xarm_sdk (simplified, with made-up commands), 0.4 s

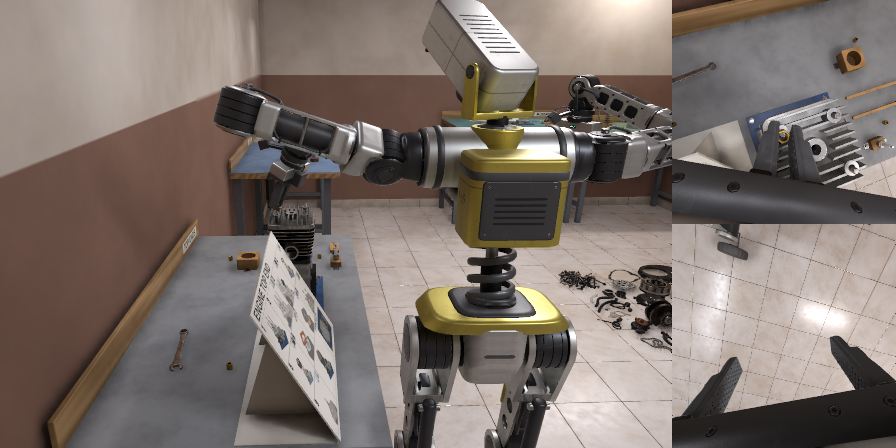R 400 -339 1141, 1 0 -100, 87 50 1, 100. L 297 468 1066, 21 37 -91, 88 -48 1, 12. Base. Camera -977 339 1431, 95 -2 -32, -2 -100 0
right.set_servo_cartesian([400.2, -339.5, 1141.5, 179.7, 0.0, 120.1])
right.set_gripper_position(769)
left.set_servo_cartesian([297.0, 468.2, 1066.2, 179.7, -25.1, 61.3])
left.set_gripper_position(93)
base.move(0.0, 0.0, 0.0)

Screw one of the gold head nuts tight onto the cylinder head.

left.set_servo_cartesian([298.0, 468.7, 1058.8, 179.7, -25.1, 61.3])
left.set_gripper_position(3)
base.move(0.1, 0.0, 0.0)
